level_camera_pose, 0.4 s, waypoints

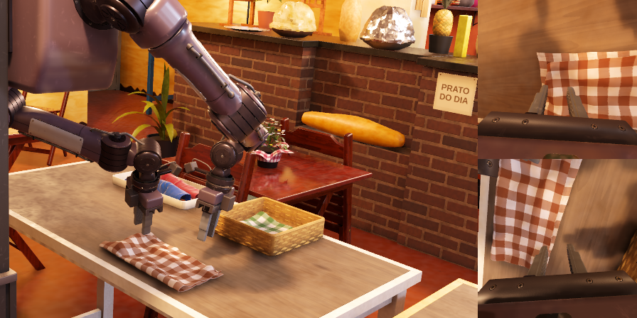R -34 593 1526, -17 99 -1, 40 8 91, 33. L -197 601 1577, -6 95 31, 57 29 -77, 33. Base. Camera 667, 2 25 97, 100 -8 0
R492648631483599499540508591033 L451650644494595531557529423033 B500500500

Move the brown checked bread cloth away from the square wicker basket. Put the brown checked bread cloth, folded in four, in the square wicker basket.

R489648633484599498514504599033 L448649636504598520544517412033
